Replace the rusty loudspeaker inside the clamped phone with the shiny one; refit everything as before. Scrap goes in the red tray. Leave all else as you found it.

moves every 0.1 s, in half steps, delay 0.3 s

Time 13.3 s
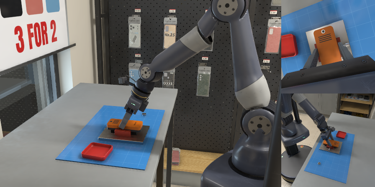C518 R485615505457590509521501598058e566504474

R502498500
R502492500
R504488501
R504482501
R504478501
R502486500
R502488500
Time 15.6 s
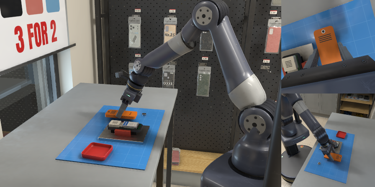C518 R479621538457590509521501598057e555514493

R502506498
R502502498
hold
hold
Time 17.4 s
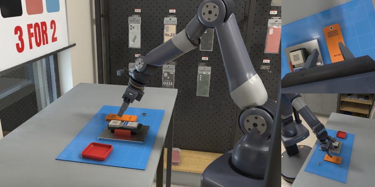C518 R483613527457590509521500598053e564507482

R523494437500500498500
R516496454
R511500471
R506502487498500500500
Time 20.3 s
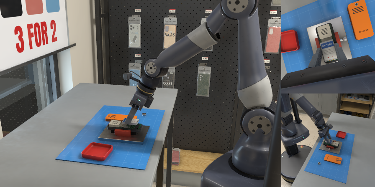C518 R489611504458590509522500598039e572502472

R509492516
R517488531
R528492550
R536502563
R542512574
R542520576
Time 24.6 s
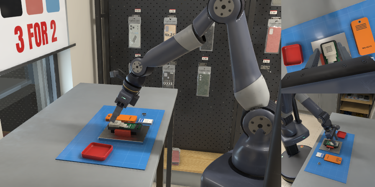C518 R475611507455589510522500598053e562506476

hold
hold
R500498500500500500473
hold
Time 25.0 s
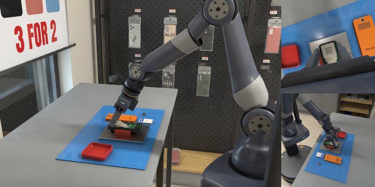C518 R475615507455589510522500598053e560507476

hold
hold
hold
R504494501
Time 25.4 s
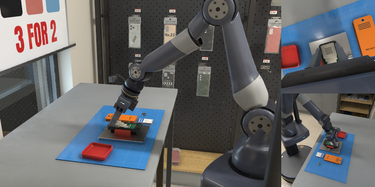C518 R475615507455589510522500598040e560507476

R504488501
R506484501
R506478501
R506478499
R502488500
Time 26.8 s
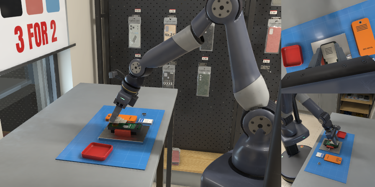C518 R473609508455589510522500598039e561507476

R423522533500498502500
R432534529500498500500
R445544525
R465546516500498502500
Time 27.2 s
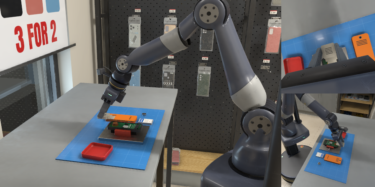C518 R459610514455589509520500598039e549514481

R482540509
R495530503
R502522500
R504512499
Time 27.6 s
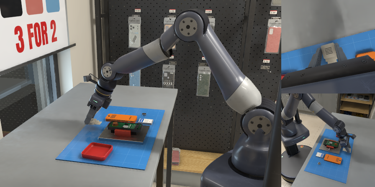C518 R448620519455589508519501598039e539522486

R502506500
hold
hold
R502506500500500500511
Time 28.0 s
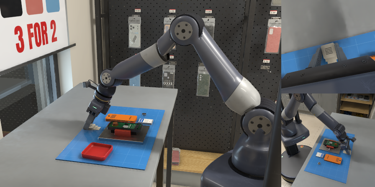C518 R447624519454589508519500598039e538523486

hold
hold
hold
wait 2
R502492500
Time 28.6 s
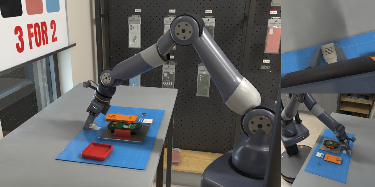C518 R447625519455589508519501598048e537524486

R502484500
R507470497
R515458495
R533454487500500500482
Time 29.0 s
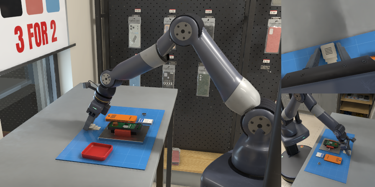C518 R447623519455589508519500598050e538523486

R556456479500502500500
R570462472
R577472469500502500500
R577482469
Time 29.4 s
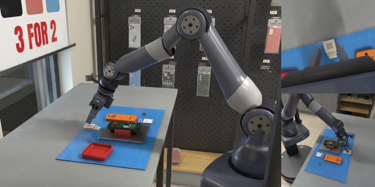C518 R454614516454589509520500598036e546516483

R568488473500502498500
R554494479
R539498485
R526500490
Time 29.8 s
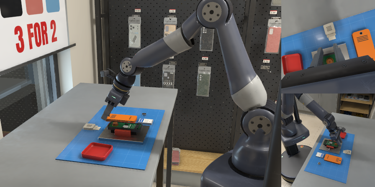C518 R470610510455589510521500598032e559508477

R515502495
hold
hold
R502498500
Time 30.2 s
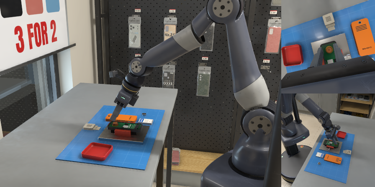C518 R476610507455589510521500598032e563506475

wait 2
R498512500
R496522501
R496522501500502500500
R498514500
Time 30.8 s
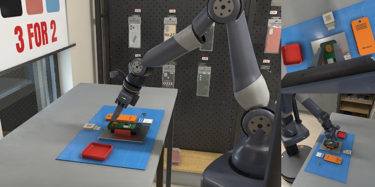C518 R476611507455589510521500598032e562506475

R502506498
R502502500
hold
R502500500
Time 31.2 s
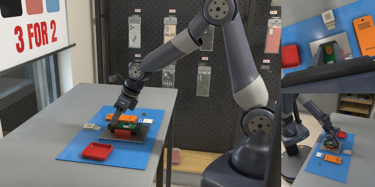C518 R475615507455589510522500598032e560507476

R502500500500500500482
hold
hold
hold
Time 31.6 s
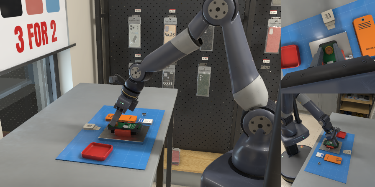C518 R475615507455589510522500598028e560507476

R502498500
R502494500
R502488500500500502495
R502482500
R502480500
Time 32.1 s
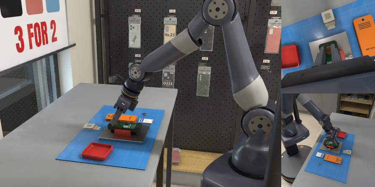C518 R475615507455589510522500598018e560507476

R502484500
hold
hold
hold
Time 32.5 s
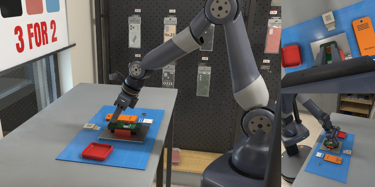C518 R475611507455589510522500598018e562506475

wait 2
R496498479500494500500
R489496458500488500500
R481498436500484500500
R476504419498480500500
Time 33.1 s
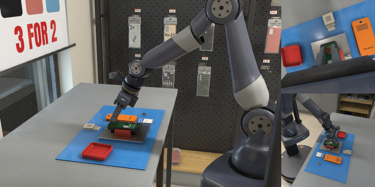C518 R474611505455589509520500598018e562506475

R472510404498476500500
R471514399500476500500
R474518406500476500500
R476524417500478500500
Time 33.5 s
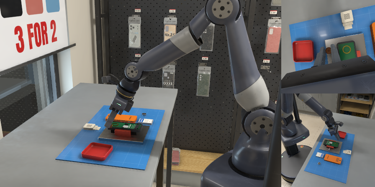C518 R469612488454589502506500600018e559507470

R483530436498482502500
R489532458498486502500
R496528479500492500500
R499522494500496500500
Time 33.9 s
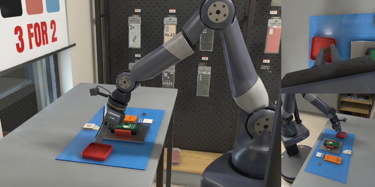C518 R463618470455589495490500599018e553509466

R502514500
R502508500
R502504500
hold
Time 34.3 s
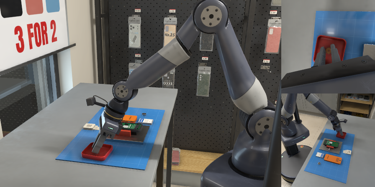C518 R462623467455589493486500599018e549511466

hold
R504502501500500500512
hold
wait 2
R502492502
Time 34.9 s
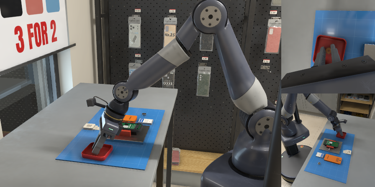C518 R462623467454589493486500599026e549512466

R502480502
R506470511500502500504
R516462527500504500500
R526462549500506500500
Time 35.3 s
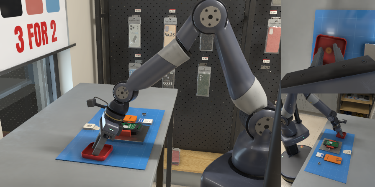C518 R462622467454589493486500599030e550511466

R538468572500510500500
R544476585500512500500
R547482589500510500500
R549486594500510500500
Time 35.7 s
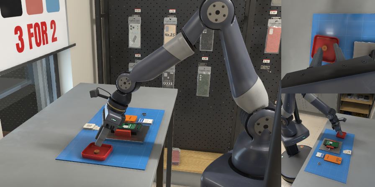C518 R466615475454589495489500599034e557507468

R547490591500510500500
R547492591500512500500
R549496594500512498500
R549498592502510498500
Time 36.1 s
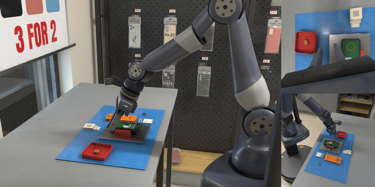C518 R476611495454589498497501600034e565505474

R547500591502510500500
R547502593500512500500
R547506591500512500500
R549508594500512500500
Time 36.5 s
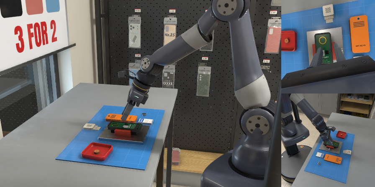C518 R487611515454589502506500600034e569504479

R547512591500510500500
R544516585502510500500
R540518574502510500500
R531520556500508498500
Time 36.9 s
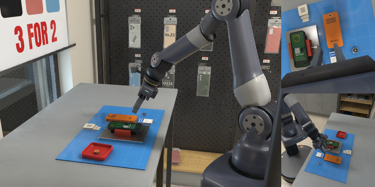C518 R497612535454589506514501599034e570506488

R520522538500506498500
R511518520
R505512507
R502506502
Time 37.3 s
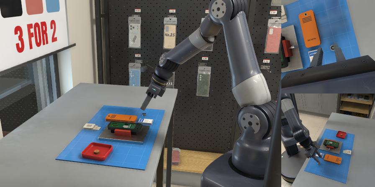C518 R505617550455589509520501598034e569509495

hold
hold
R502498498
hold
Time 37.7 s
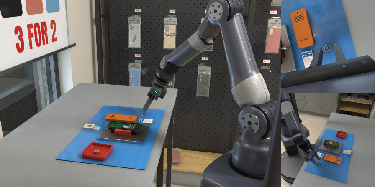C518 R506619552455589509521500598034e569510496

hold
hold
R500498498
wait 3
R492502497
R487506494500502502500
R489514494
R496518497
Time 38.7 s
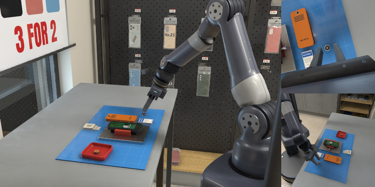C518 R506619552455589509521500598034e568510496

R500516500
R502512500
R502506500
R502502500
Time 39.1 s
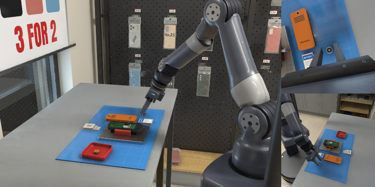C518 R503622551455589510522501598034e567511498

hold
R500500498502500500480
hold
R500498500500500500500
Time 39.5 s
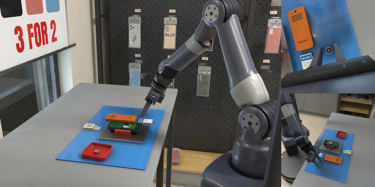C518 R503624551455589510522501598034e566512498

R502498500
hold
hold
R502496500500500500495
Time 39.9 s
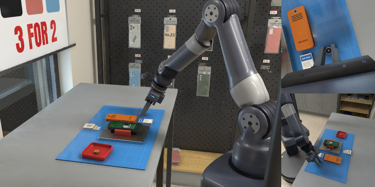C518 R503624551455589510522500598019e566512498

R502490500
R500484500
R500480498
R502484498
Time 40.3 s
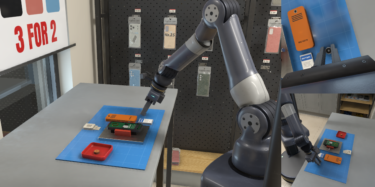C518 R503623551455589510522500598018e566511498

R502490498
hold
hold
hold
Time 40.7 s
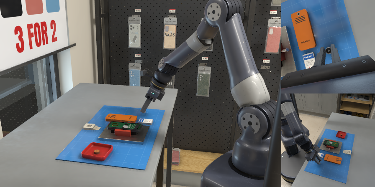C518 R503620551455589510522500598018e568510496

R495488491
R488474478
R477470459
R467474445
R457480434
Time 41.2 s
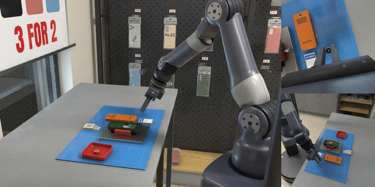C518 R502617549455589510522500598018e568509494

R454482427
R453486423
R453488423
R453492423
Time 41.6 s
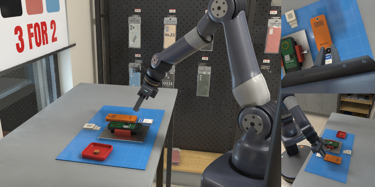C518 R493613535455589510522500598018e567506486

R454494425
R459494434
R464496441
R473500455
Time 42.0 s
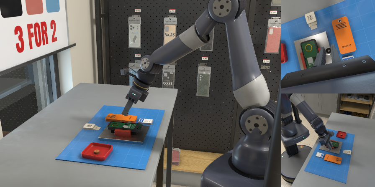C518 R482611518455589510522500598018e565506479

R483500471
R491500484
R495502491
hold
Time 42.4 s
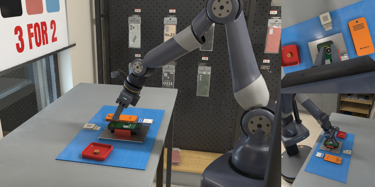C518 R475611508455589510522500598018e562506476

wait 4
R502498502
hold
hold
hold
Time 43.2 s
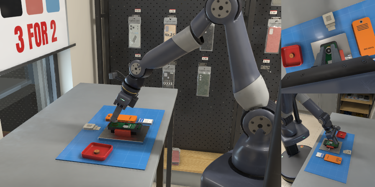C518 R475611507455589510522500598018e562506475

R502504500500500498500
R502510500
R502510500
R502508498
R502506500
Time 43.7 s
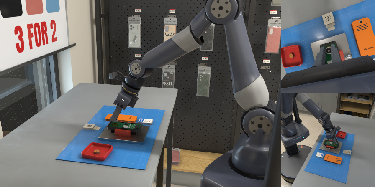C518 R475612507456589510522500598018e561507476

R502506500
R502506500
R502506500
hold
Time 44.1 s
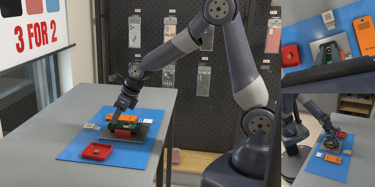C518 R475614507456589510522500598018e560507476

hold
R502500500
hold
hold
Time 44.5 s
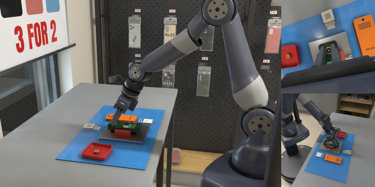C518 R475615507456589510522500598019e559507476

R502500500500500500512
hold
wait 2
R502492500
R502480500
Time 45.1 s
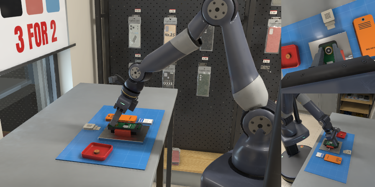C518 R475615507456589510522500598031e559507476

R489474506500500502522
R467478517502498502500
R441488526502498502500
R419500535501498504500
